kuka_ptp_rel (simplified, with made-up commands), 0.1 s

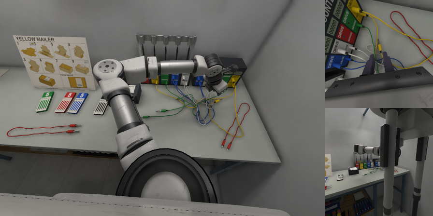R joints -37 96 91 115 95 58 159, 711 -255 112, 25 -45 -86, -87 -49 0, 23. Torso joints 603. Base. Head 4 54. Camera 243 5 584, 59 4 -81, 6 -100 0

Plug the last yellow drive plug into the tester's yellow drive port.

PTP_REL {A1 -0.13, A2 -0.05, A3 0.11, A4 0.22, A5 0.17, A6 -0.08, A7 -0.12}
